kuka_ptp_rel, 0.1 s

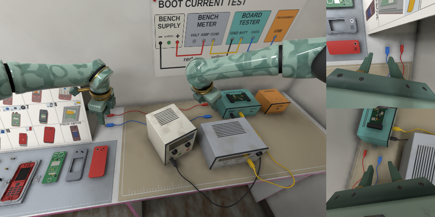R joints 106 24 -121 85 105 -95 153, 576 -238 949, 23 -43 -88, -87 -49 1, 42. L joints 101 24 -115 76 -115 89 -77, 561 195 918, 3 18 -98, 98 -22 -1, 44. Torso joints 340. Base. Head -5 46. Camera 146 -7 1378, 69 -6 -72, -9 -100 0

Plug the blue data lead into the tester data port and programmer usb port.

R: PTP_REL {A1 -0.69, A2 -0.82, A3 -0.70, A4 -2.33, A5 1.06, A6 -0.57, A7 2.05}
L: PTP_REL {A1 -0.38, A2 0.21, A3 0.15, A4 -0.81, A5 0.19, A6 -0.40, A7 -0.15}
